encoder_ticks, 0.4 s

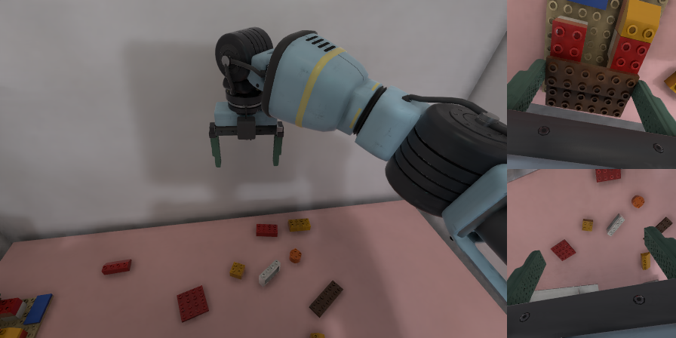R joints 115 0 -79 51 -94 101 -129, 594 -4 314, 0 0 -100, 0 -100 0, 110. L joints 110 81 -119 89 90 -59 -74, 395 565 62, 0 0 -100, -99 -12 0, 95. Torso joints 447. Base. Camera 175 -3 632, 77 -3 -63, -3 -100 0
3356,2045,1148,2629,977,3194,584,110,3301,2965,692,3064,3073,1371,1202,95,447,0,0,2048

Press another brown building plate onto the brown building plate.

3357,2041,1147,2621,976,3193,580,110,3288,2956,690,3052,3077,1388,1199,85,447,0,0,2048
